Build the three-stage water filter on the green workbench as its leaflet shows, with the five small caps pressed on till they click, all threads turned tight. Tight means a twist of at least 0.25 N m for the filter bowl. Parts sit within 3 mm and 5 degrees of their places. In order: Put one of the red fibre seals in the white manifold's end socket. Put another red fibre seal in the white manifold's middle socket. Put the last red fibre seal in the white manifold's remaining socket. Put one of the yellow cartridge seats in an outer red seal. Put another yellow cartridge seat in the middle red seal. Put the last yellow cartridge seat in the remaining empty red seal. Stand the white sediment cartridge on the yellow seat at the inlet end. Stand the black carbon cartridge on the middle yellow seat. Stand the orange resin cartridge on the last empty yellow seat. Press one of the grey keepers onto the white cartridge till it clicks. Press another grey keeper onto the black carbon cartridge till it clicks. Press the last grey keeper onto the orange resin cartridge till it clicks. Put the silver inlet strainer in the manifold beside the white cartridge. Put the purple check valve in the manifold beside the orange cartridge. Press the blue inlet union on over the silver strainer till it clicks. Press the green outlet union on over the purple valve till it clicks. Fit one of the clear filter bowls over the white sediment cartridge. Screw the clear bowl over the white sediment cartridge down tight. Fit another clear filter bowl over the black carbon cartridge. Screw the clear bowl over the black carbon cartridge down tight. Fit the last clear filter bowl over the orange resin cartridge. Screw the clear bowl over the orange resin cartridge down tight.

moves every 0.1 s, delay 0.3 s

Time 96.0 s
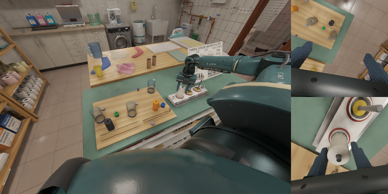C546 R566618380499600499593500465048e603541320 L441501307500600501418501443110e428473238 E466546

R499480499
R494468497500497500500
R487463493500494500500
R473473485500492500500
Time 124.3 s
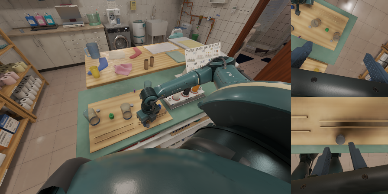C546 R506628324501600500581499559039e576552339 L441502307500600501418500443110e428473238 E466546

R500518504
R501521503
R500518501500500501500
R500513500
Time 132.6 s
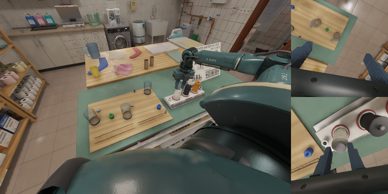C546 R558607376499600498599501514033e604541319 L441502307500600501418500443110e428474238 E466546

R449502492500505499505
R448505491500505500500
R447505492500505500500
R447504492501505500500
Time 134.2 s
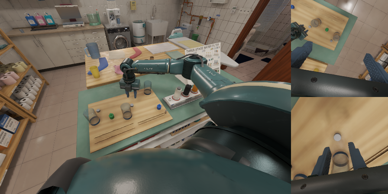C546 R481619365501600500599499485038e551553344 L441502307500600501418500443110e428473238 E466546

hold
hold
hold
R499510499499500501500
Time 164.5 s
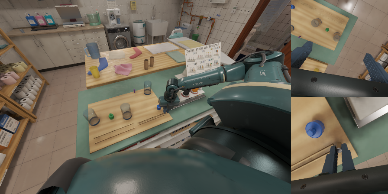C546 R536634347500600500599500510011e597542326 L441502307500600501418501443110e428474238 E466546

R500493500
R500483501
R501470504500502500500
R503462507500505500500
R505461513500510500500
R507467520499515500500
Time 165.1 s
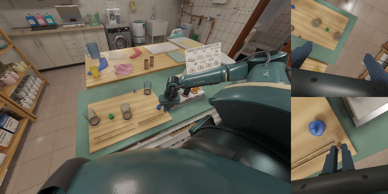C546 R536629347500600500599500510011e599542325 L441502307500600501418501443110e428474238 E466546

R511478528499518500500
R513488535500518500500
R514498536500517499500
R513504533500515499500
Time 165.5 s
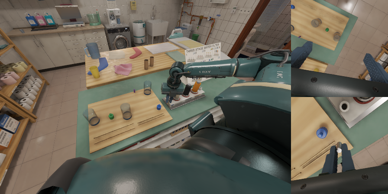C546 R540613355499600499599501489011e603540321 L441502307500600501418501443110e428474238 E466546

R509510523500512500500
R505511513500508500500
R502507506500504500500
hold
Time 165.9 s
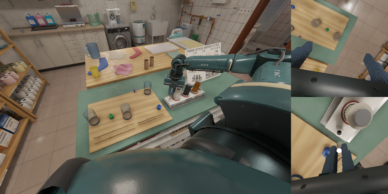C546 R545613368500600499595500469011e601540323 L441502307500600501418501443110e428474238 E466546

hold
hold
hold
R502509499501500500500e500498501
R502517498
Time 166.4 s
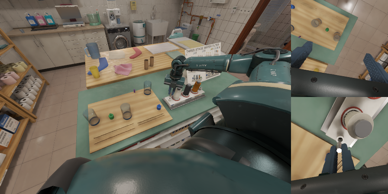C546 R545616370499600499593500464011e599540324 L441502307500600501418501443110e428474238 E466546

R501516499
R501510500
R500506501
R500506500
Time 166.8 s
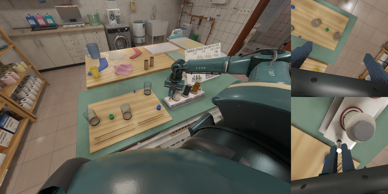C546 R546621369500600499593500464011e599540324 L441503307500600501418500443110e427474238 E466546

hold
hold
hold
R500504500
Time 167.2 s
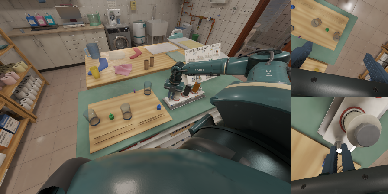C546 R546624370499600499593500464011e598541325 L441502307500600501418501443110e427474238 E466546

R500508500
R500508500
R501506500500500500510
hold
R500501500
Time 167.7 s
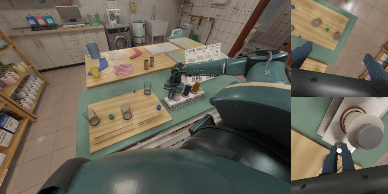C546 R546626370500600499593500464011e598541326 L441502307500600501418501443110e427474238 E466546

R499500500
R499499500
R497491501500499500500
R492482502501497499500
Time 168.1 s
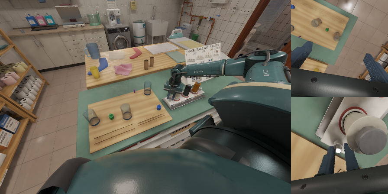C546 R546627370500600499593500464021e597541326 L441502307500600501418500443110e427474238 E466546

R477481505503494499500
R461485509504491499500e477493519 Le500501500
R452493512504490499500e465494525
R448500513504491499505e460497526
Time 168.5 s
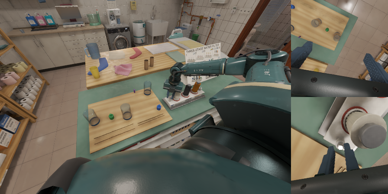C546 R543623370500600501594500467021e596541327 L441502307500600501418500443110e427474238 E466546

R447504512504491499500e457500524
R447505512504491499500e455500521
R447505514504491499500e453501518
R448505516504490500500e452503515
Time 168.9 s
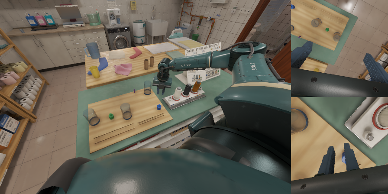C546 R526619375501600506598500479023e584538335 L441502307500600501418501443110e428474238 E466546

R450504521505490500500
R453503527505491500500
R459502532504491500500
R465502534504492501500
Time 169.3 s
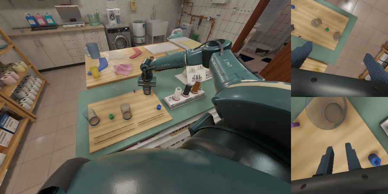C546 R501622382501599512600499495026e558540345 L441502307500600501418500443110e428474238 E466546

R474501529504493501500
R483500521503495500500
R492499512
hold
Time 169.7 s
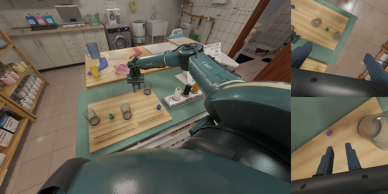C546 R485623394500599517600500506026e543543345 L441502307500600501418500443110e428474238 E466546

hold
hold
hold
hold
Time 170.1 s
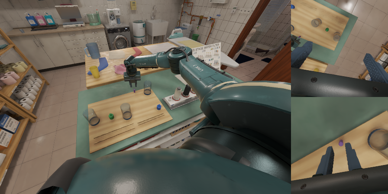C546 R481623400499598519599499510026e536545345 L441502307500600501418500443110e428474238 E466546

R501500501
hold
hold
R500500500
hold
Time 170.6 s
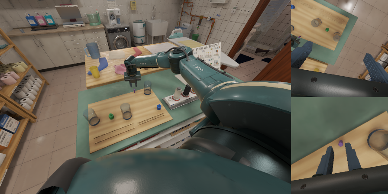C546 R481623400499598519599499510026e536545345 L441502307500600501418501443110e428474238 E466546

R500501500
R500509500501500501500
R500518500501499501500
R501521499
R500518499
R500513500
R500509500
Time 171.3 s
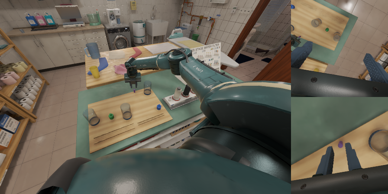C546 R481627400498598520599500510026e536547345 L441502307500600501418501443110e428474238 E466546

R500504500
hold
hold
R500500500500500500475
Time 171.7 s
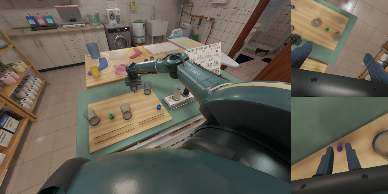C546 R481633400498598520599500511026e535551344 L441502307500600501418501443110e428474238 E466546

hold
hold
hold
hold
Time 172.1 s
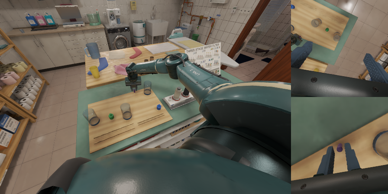C546 R481633400498598520599500511019e535551344 L441502307500600501418501443110e428474238 E466546

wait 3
R501492500
R502481500
R505466501
R509457502
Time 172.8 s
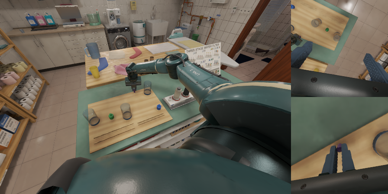C546 R481633400498598520599500511011e535551344 L441502307500600501418501443110e428474238 E466546

R518453504500499500500
R527455505499498500500e529473501
R537462507499497500500
R544471509499496500500
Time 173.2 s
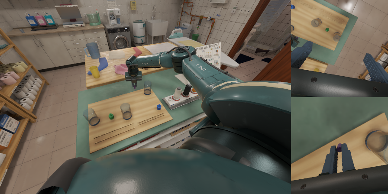C546 R484618400497598521599500511011e543541346 L441502307500600501418501443110e428474238 E466546

R550482510500496500500
R553489510500497499500
R554494510499497499500
R554496509499497500500
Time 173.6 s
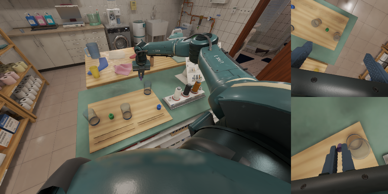C546 R498604403496598520599501515011e555534345 L441502307500600501418501443110e428474238 E466546

R555497507500497500500
R555497505500497500500
R555498503500496499500
R555498502500497499500
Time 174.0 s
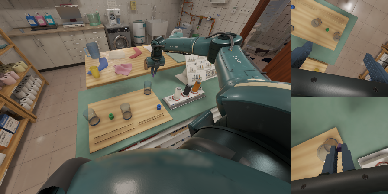C546 R521600407495598519598501520011e572534341 L441502307500600501418501443110e428474238 E466546

R555498500500497500500
R555497498500497500500
R555497495500497500500
R555498494500497499500
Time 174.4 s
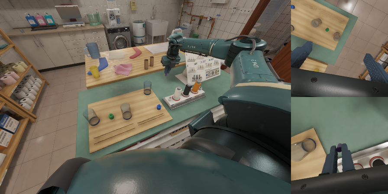C546 R544599408495598519597500525011e585535335 L441502307500600501418501443110e428474238 E466546

R555498493499497499500
R554498492499497500500
R554499491500497500500
R554503491500497500500
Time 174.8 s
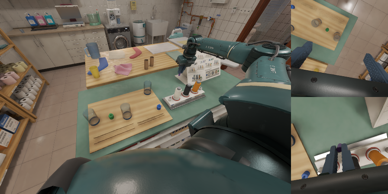C546 R571598405494598519595500530011e599538324 L441502307500600501418501443110e428474238 E466546

R553509491500496499500
R550516492500496499500
R541527494500497500500
R532534495500497500500
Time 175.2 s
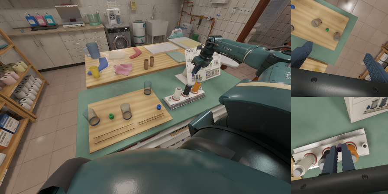C546 R591598402492598518594501534011e605539319 L441502307500600501418501443110e428474238 E466546

R518532497500498499500
R508525499
R502514500
hold
